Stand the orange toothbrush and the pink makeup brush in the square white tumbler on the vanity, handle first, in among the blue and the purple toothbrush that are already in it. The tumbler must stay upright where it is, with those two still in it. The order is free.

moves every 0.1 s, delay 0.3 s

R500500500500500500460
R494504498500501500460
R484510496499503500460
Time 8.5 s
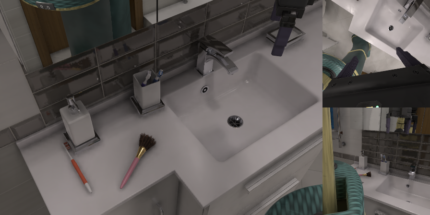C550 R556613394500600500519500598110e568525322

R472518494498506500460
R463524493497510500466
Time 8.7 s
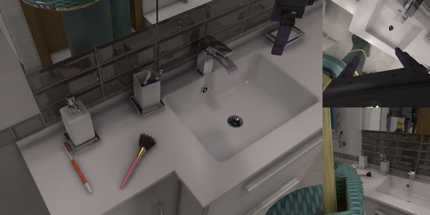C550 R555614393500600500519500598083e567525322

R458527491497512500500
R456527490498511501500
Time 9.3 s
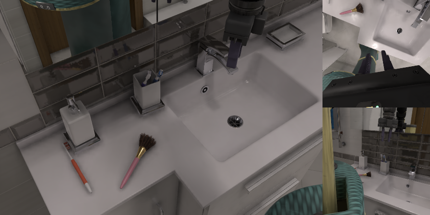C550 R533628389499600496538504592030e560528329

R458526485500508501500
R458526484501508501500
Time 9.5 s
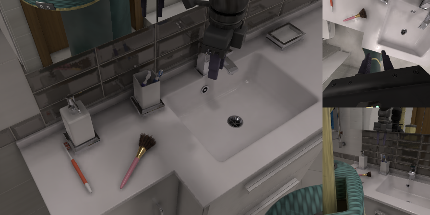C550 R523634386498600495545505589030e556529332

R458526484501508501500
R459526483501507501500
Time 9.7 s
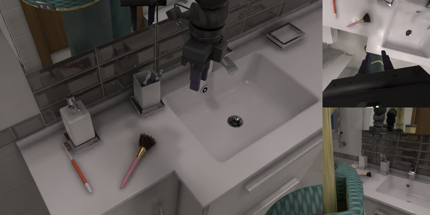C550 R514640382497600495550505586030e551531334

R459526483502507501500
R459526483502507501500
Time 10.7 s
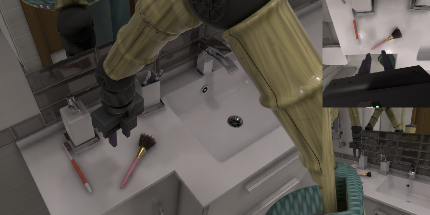C550 R468670365493600505572502570030e514549334

R458530503508507505500
R460529509508507506500
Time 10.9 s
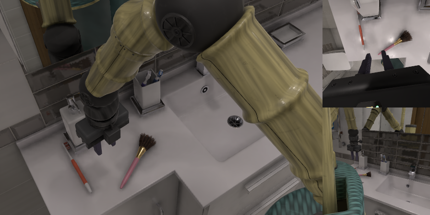C550 R459676364491599509576501565030e506555331

R467526512506505505500
R477520513
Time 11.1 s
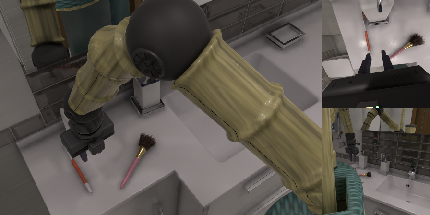C550 R447685364488598517580500560030e494567326

R487512510
hold
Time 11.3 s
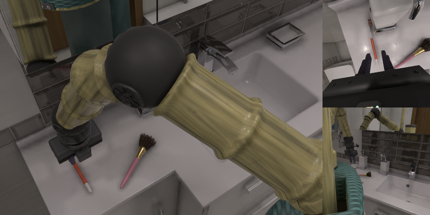C550 R441690366486597521582500557030e491571324

hold
R501499500
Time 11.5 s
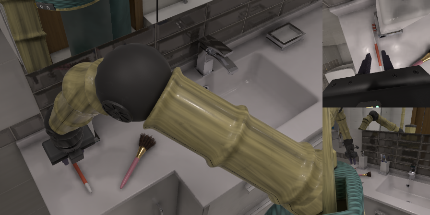C550 R436694369485596522583500556030e487578324

hold
R499508504
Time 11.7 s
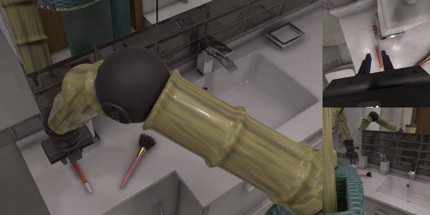C550 R435694369485596522583500556030e486580325

R497522507
R496528509
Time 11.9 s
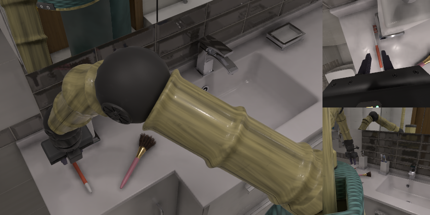C550 R436694369485596522583500556030e486580325

R497524508
R499517505
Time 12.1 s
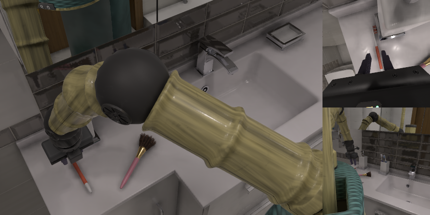C550 R435697370485596522583500556030e486581325

R499511502
R499506501
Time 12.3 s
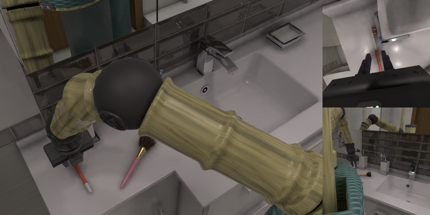C550 R434703372485596522583500556030e484587327

hold
hold
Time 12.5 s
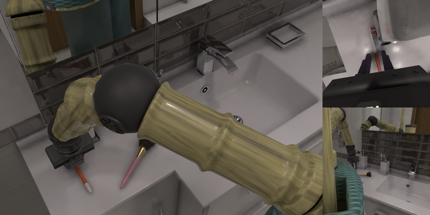C550 R434707373485596522583500556030e483592329

R500500500500500500470
hold
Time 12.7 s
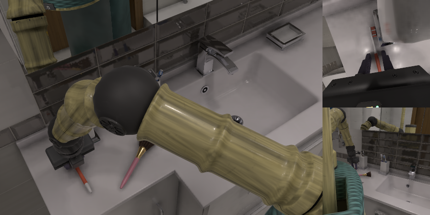C550 R434707373485596522583500556030e483592329

hold
hold
hold
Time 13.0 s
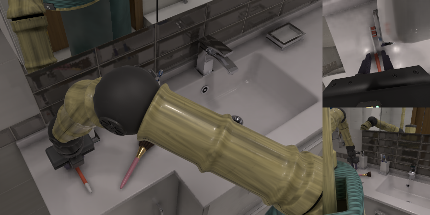C550 R434707373485596522583500556018e483592329

hold
R500492499501500503500
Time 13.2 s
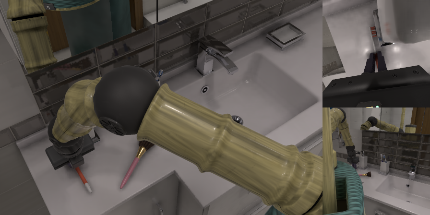C550 R434707373485596522583500556009e483592329

R500482498502499506500
R500471496504497511500
R502464494506496515500
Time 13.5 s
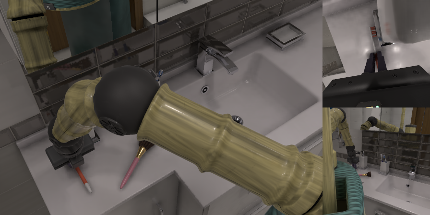C550 R434707373484596522583500556009e484590329

R504458494507495517500
R506455495507495517500
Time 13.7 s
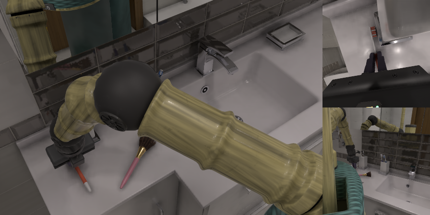C550 R434704373480595524582503557009e485588329

R508453498507495517500
R510451501508495516500e529464506
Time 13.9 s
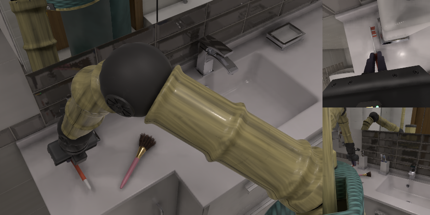C550 R434696371469591527580510560009e488579329

R512451505508494516500e530468507
R515452509508493516500
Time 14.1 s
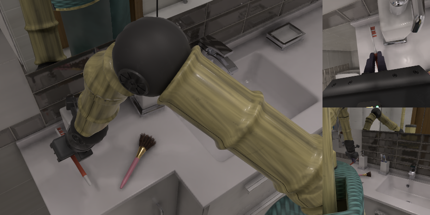C550 R435686370456584531576516563009e494570330

R517455514508493516500
R519458520509493516500
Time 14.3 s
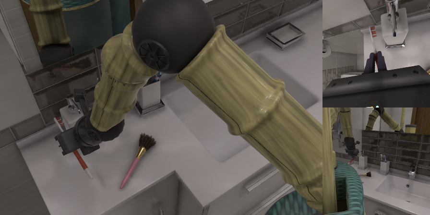C550 R438673370442574534569522569009e504558332

R520463525509493515500
R521467529509493515500
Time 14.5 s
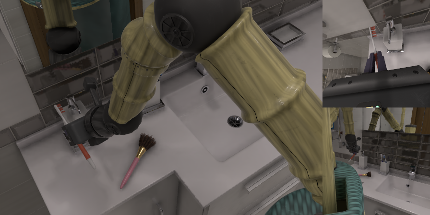C550 R442662373432564535563526574009e511553335

R522473534509492515500
R523478538509492515500
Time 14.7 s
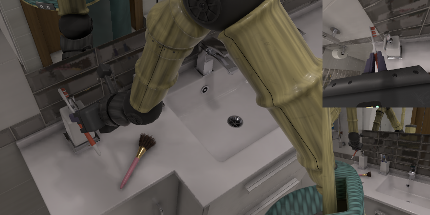C550 R445655376425556536557527577009e515551338

R524484542510492514500
R524489544510491514500
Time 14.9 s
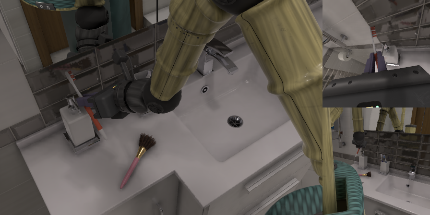C550 R450648382418545535550528582009e521550343

R524494544509490514500
R524499545509491514500
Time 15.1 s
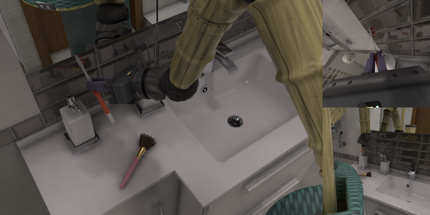C550 R456642393410530531539526588009e530553354

R523503544509491514500
R522506542509490513500
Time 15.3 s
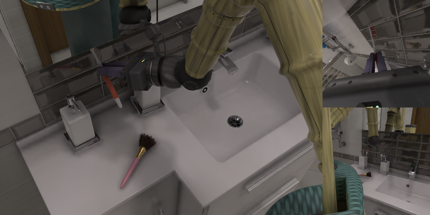C550 R460640400406521528533524591009e532556359

R521510541508491512500
R519513538507493510500
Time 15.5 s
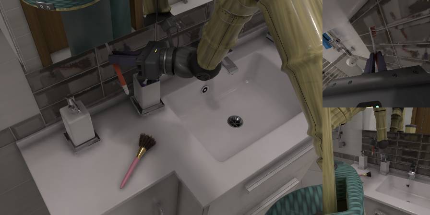C550 R467640413402506520521520596009e539569372

R515513531504496505500
R510511523
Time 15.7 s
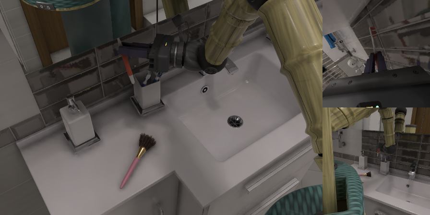C550 R470641420401498514514516598009e541574375

R505506512
hold
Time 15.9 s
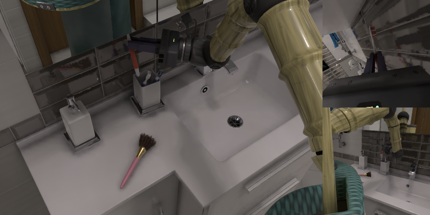C550 R474644428401490508507511599009e545585382

hold
hold
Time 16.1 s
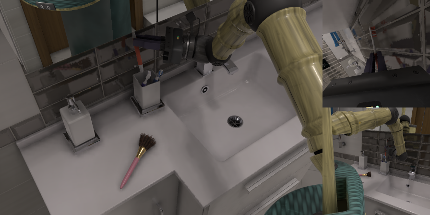C550 R477647434401489506505510599009e546591384

R500500500
R500501500
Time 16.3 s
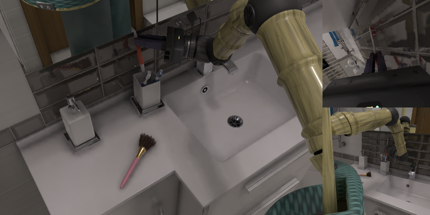C550 R477647435401489507506510599009e547592384

R502508498
R503516497
R505525497
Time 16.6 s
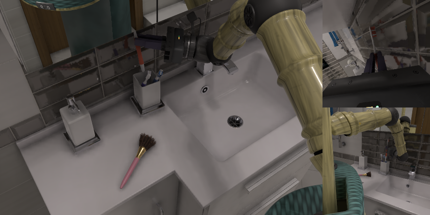C550 R477647435401489507506510599009e547592384

R506531497501500500500
R506532497
